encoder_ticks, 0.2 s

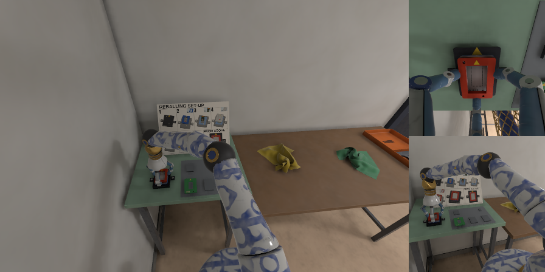R joints -10 64 52 62 133 -73 -5, 556 337 33, -1 1 -100, -47 -88 0, 64, tips 0 -41 143, 36 20 143, -34 19 143. Torso joints 522. Base. Camera 26 147 708, 78 -4 -62, -5 -100 0
1931,2782,2637,2759,3557,1222,1994,64,0,-41,143,36,20,143,-34,19,143,522,0,0,2048

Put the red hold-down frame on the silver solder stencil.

1930,2786,2635,2760,3554,1227,1996,49,0,-30,140,22,10,139,-23,13,140,522,0,0,2048
